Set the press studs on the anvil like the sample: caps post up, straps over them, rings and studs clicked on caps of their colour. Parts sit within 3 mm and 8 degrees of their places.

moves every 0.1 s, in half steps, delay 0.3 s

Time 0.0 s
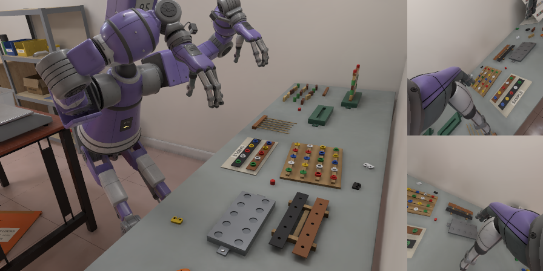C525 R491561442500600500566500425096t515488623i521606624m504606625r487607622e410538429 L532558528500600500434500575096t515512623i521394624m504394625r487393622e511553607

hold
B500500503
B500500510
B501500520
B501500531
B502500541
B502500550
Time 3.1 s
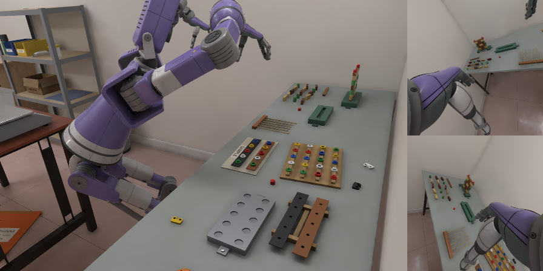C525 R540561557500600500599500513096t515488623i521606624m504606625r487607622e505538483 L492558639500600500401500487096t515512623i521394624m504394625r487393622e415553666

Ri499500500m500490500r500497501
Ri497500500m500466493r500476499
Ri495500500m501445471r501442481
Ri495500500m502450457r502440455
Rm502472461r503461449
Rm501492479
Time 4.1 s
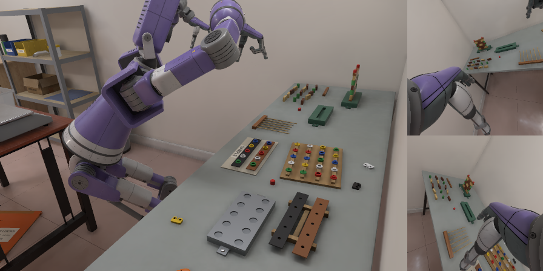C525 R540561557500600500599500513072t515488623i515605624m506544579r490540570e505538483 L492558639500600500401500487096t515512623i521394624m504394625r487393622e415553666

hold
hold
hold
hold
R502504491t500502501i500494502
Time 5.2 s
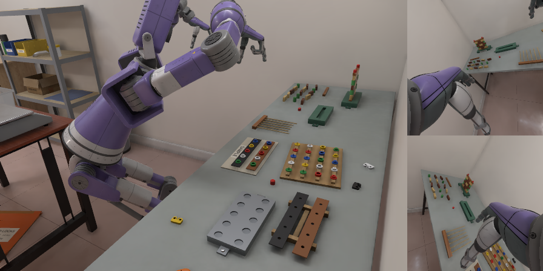C525 R541563553500600500599500512056t515495624i515590624m506544575r490540566e505541478 L492558639500600500401500487096t515512623i521394624m504394625r487393622e415553666

R523554413500506500500t500500497i501490493e479534422
R524556408499508502500t500504493i501490498
R524556408499508502500t501510486i502488500
R525554411500508500500t500511484i501490500
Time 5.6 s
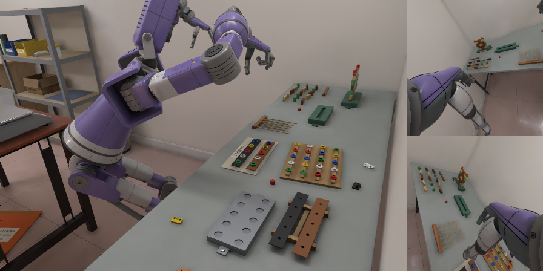C525 R546573537500600500600500508041t515504625i516576608m506544575r490540566e503548463 L492558639500600500401500487096t515512623i521394624m504394625r487393622e415553666

R524556408500508500500t501510487i501495500
R524556408500510500500t501509494i500497500
R525554411500510500500t501509498
R526554410500510500500t501511500e460526448
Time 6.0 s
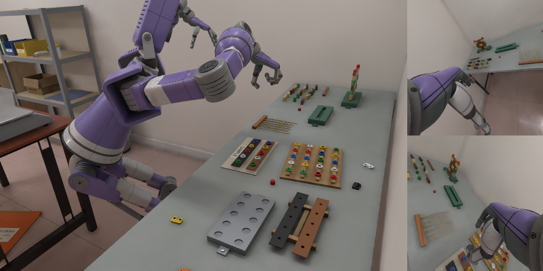C525 R550583521500600500600500503025t516514613i518565608m506544575r490540566e499555452 L492558639500600500401500487096t515512623i521394624m504394625r487393622e415553667

R527554408500508500500t501509500
R524550408500508500500t500505498i501493497m500500499r500501499
R524550406500508500500t500499500i500499500m500500499r500501500
R523544413500506500500t500502500i500501500m500501500
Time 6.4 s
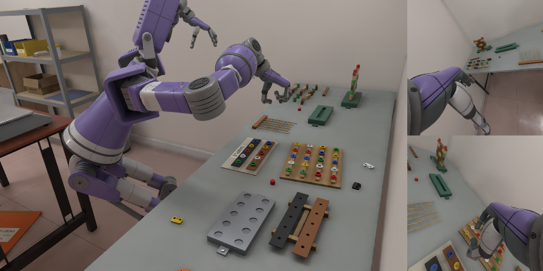C525 R556596500500600500600500496011t517527607i518562608m506544574r490540566e489564438 L492558639500600500401500487096t515512623i521394624m504394625r487393622e415553666

R524538418498506499500t501505499i501497499m500500499r500500499
R522532427498506499500t501513494i502489494m500500497r500500497
R517528439t500501500i500501500m500500501r500499500
R512524448500502500500i499506502
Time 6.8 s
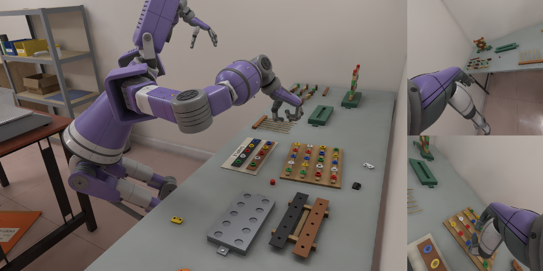C525 R561605482500600501600501491007t517530607i518561607m506544574r490541566e481569432 L492558639500600500401500487096t515512623i521394624m504394625r487393622e415553666

R511518459500502500500m500500502r500500502
R507512472e490496494
R506508484500502500500
R502504491
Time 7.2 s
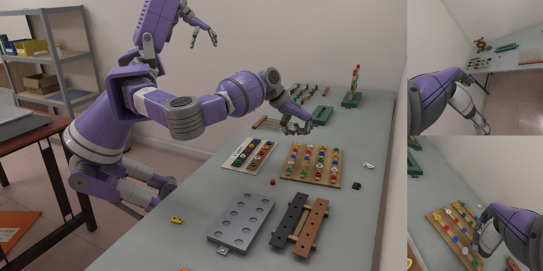C525 R564611470500600500599500489003t517534606i518560607m506544574r490540565e478571429 L492558639500600500401500487096t515512623i521394624m504394625r487393622e415553666

hold
hold
hold
hold
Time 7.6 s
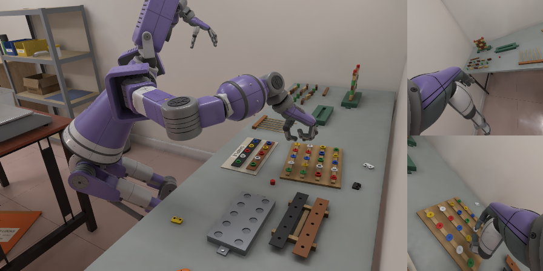C525 R565612466500600500599500488005t517533606i518562607m506544574r490540566e477570429 L492558639500600500401500487096t515512623i521394624m504394625r487393622e415553667

R497504495
R492510488
R482520477
R474530468
R470536462
R470538462
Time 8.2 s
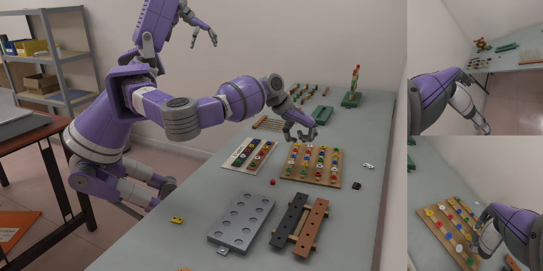C525 R564614465500600500599500488005t517533606i518562607m506544574r490540566e475571427 L492558639500600500401500487096t515512623i521394624m504394625r487393622e415553667

R474534468
R481528473
R486520483
R491514489
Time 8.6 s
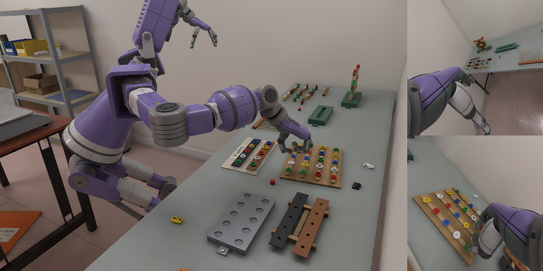C525 R558621457500600500599500488005t517533606i518562607m506544574r490540566e467572423 L492558639500600500401500487096t515512623i521394624m504394625r487393622e415553667

hold
R501502498
hold
R500500500
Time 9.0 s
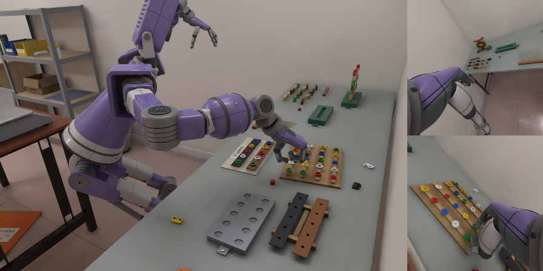C525 R555625454500600500599500488005t517533606i518562607m506544574r490540566e464573422 L492558639500600500401500487096t515512623i521394624m504394625r487393622e415553667

hold
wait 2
R500506503
R501514508
R499520510
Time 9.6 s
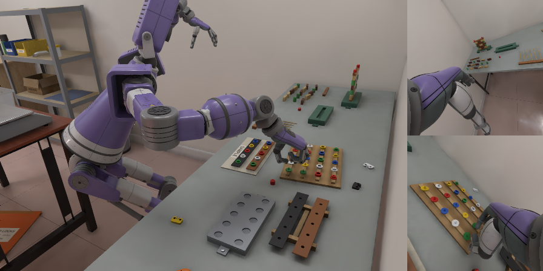C525 R555625454500600500599500488005t517533606i518562607m506544574r490540566e464573422 L492558639500600500401500487096t515512623i521394624m504394625r487393622e415553667

R499522507
R500520503
R502516501
R500510500
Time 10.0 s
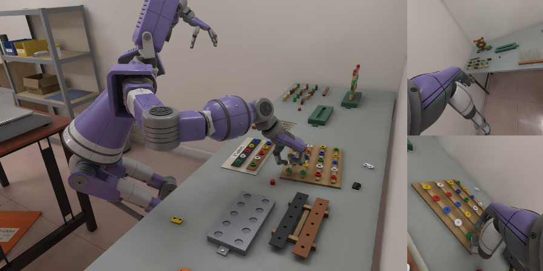C525 R555628456500600500599500488005t517533606i518562607m506544574r490540566e465574423 L492558639500600500401500487096t515512623i521394624m504394625r487393622e415553667

hold
hold
R500500500t500503500i500498500
Rt500505500i500496500
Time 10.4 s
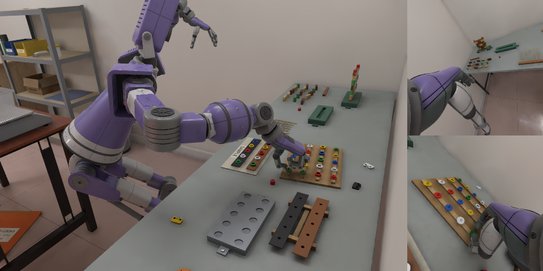C525 R555630456500600500599500488005t517533606i518562607m506544574r490540566e465574423 L492558639500600500401500487096t515512623i521394624m504394625r487393622e415553667

Ri500496500
Ri500495500
Ri500495500
hold
Rt500501500i501495500
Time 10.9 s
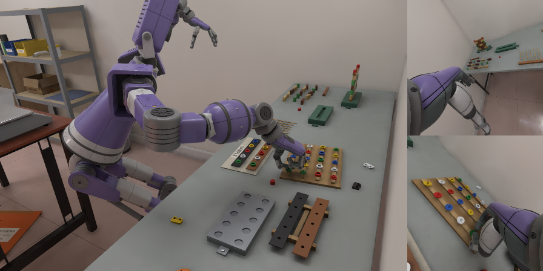C525 R555630456500600500599500488000t517537606i518558608m506543574r490540566e465574423 L492558639500600500401500487096t515512623i521394624m504394625r487393622e415553667

Rt500502500
Rt500503500
Rt500499500i500499500
Rt500501498i500498498m500500499r500500499
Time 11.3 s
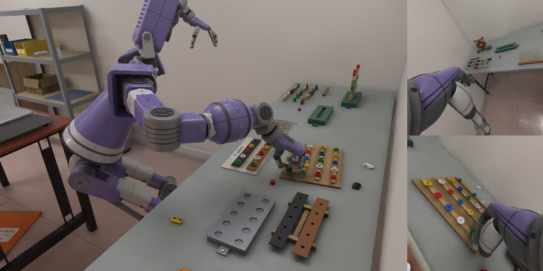C525 R555630456500600500599500488000t517538606i519552608m506543574r490540566e465574423 L492558639500600500401500487096t515512623i521394624m504394625r487393622e415553667

Rm500500497r500500497
Rt500503499i500497499
R500498500m500500497r500500497
R500490500m500500497r500501498
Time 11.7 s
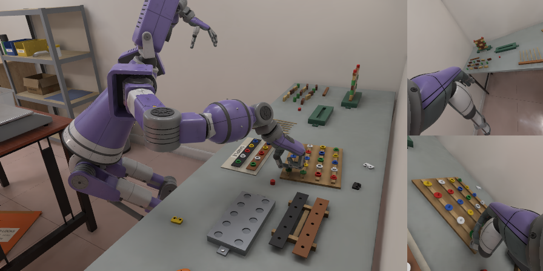C525 R555630456500600500599500488000t517538606i519552608m506543573r490540565e465574423 L492558639500600500401500487096t515512623i521394624m504394625r487393622e415553667

R498478499t501503499r500501498
R497458495
R489444488
R471436466
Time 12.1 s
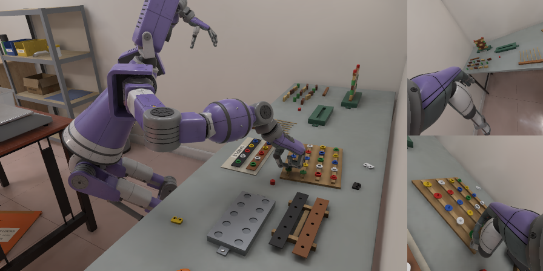C525 R555628456500600500599500488000t517538607i519551608m507544569r490541562e465574423 L492558639500600500401500487096t515512623i521394624m504394625r487393622e415553667

R451442443
R435460425
R427478418e407502480
R424494413e402508486
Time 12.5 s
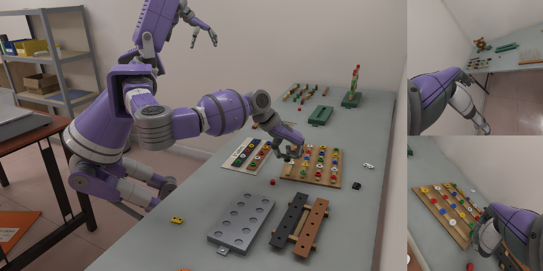C525 R550617449500600500599500488000t517538607i519551608m507544569r490541561e457571420 L492558639500600500401500487096t515512623i521394624m504394625r487393622e415553667

R424498413e406508491
R424498410e408506498
R425500412
R423504412
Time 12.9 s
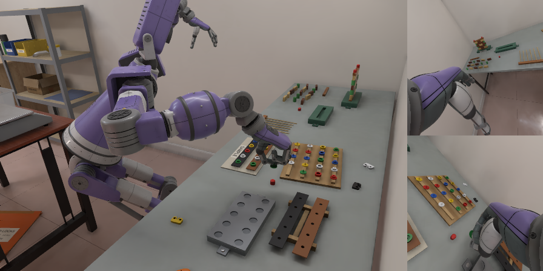C525 R537614434500600500599500488000t517538607i519551608m507544569r490541561e443572417 L492558639500600500401500487096t515512623i521394624m504394625r487393622e415553666

R424500413
R427500416e434510513
R430500418e444514513
R438500427
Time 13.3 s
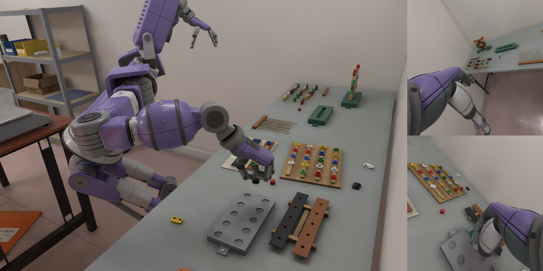C525 R521614416500600500599500488000t517538607i519551608m507544569r490541561e425573418 L492558639500600500401500487096t515512623i521394624m504394625r487393622e415553666

R448500441
R459500453
R467500462
R476500472
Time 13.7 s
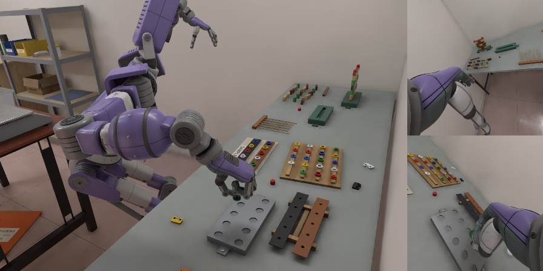C525 R506614399500600500599500488000t517538607i519551608m507544569r490541561e412575421 L492558639500600500401500487096t515512623i521394624m504394625r487393622e415553666

R484500482
hold
hold
hold
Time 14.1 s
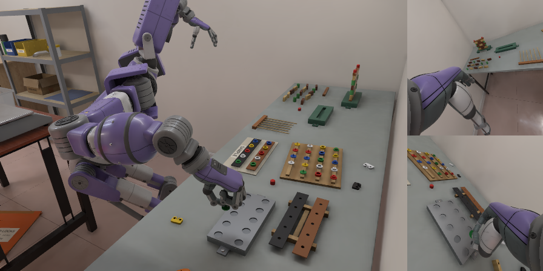C525 R501614393500600500599500488000t517538607i519551608m507544569r490541561e409575422 L492558639500600500401500487096t515512623i521394624m504394625r487393622e415553666

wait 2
R498506496
R495512493497500500500
R491520492487500500500
R489526491477500502500
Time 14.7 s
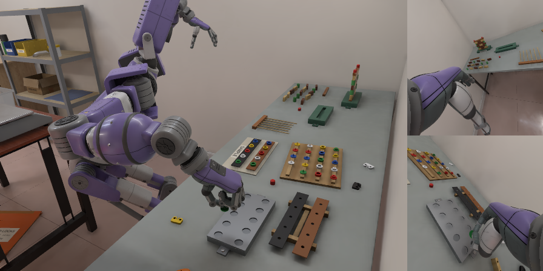C525 R501614393500600500599500488000t517538607i519551608m507544569r490541561e409575422 L492558639500600500401500487096t515512623i521394624m504394625r487393622e415553666

R488530490471500504500e477500509
R489530491468500504500e484500507
R491526492472500503500
R490524494476500504500
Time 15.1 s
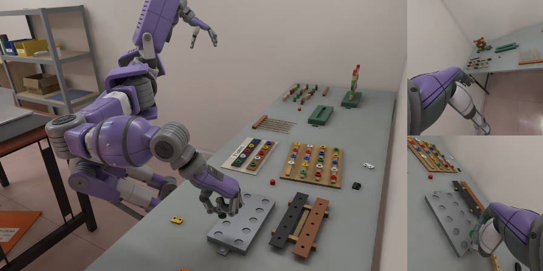C525 R498619390498599487599500488000t517538607i519551608m507544569r490541561e406575423 L492558639500600500401500487096t515512623i521394624m504394625r487393622e415553666

R492518494486500501500
R494514495492500501500
hold
hold
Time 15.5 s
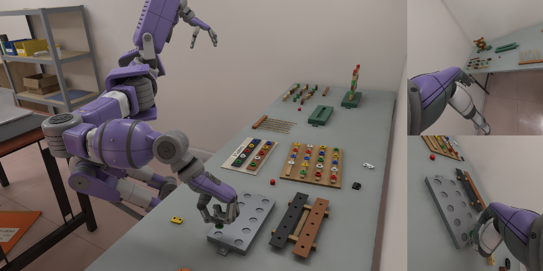C525 R496624388496595470599500488000t517538607i519551608m507544569r490541561e403575424 L492558639500600500401500487096t515512623i521394624m504394625r487393622e415553666

R500500500
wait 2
R500506500
R500512500
R500518503
R501518506
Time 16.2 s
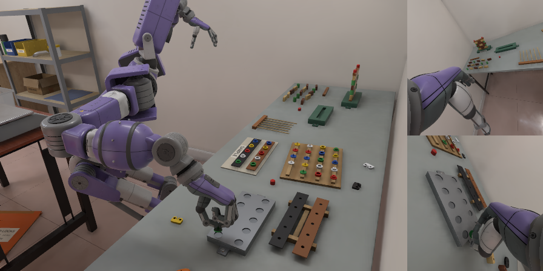C525 R496625388496595469599500488000t517538607i519551608m507544569r490541561e403575425 L492558639500600500401500487096t515512623i521394624m504394625r487393622e415553666

R501516506
R500512503
R500508503
R501504506
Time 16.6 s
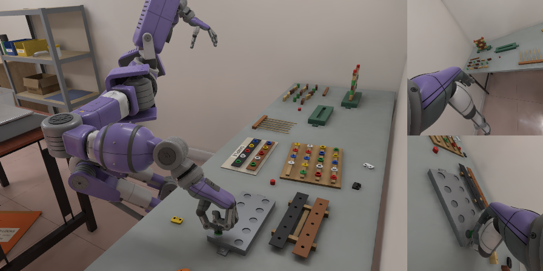C525 R496628388496595469599500488000t517538607i519551608m507544569r490541561e403575425 L492558639500600500401500487096t515512623i521394624m504394625r487393622e415553666

R502502504506500499500
R500502503514500499500
R501502498520500498500
R500502497521500497500t500502499e504510498
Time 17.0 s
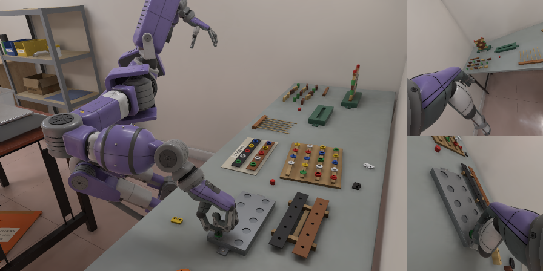C525 R496630389496595469599500488000t517538607i519551608m507544569r490541561e403575425 L492558639500600500401500487096t515512623i521394624m504394625r487393622e415553666

R500502497513500497500t500501500i500499500
Rt500499500i500501500
hold
Rt500497500i500503500
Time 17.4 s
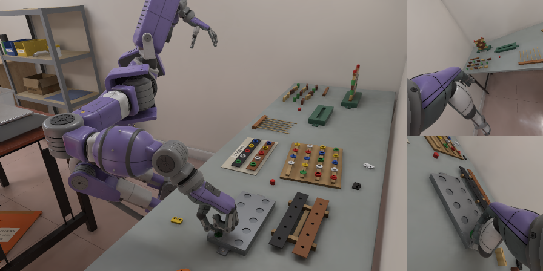C525 R496630390498598482599500488000t517538607i519551608m507544569r490541561e404576424 L492558639500600500401500487096t515512623i521394624m504394625r487393622e415553667

Rt500494500i499509500m500500502r500499502
Rt500494500i499509499m500499503r500499503
Rt500497500m500499503r500499504
Rm500500502
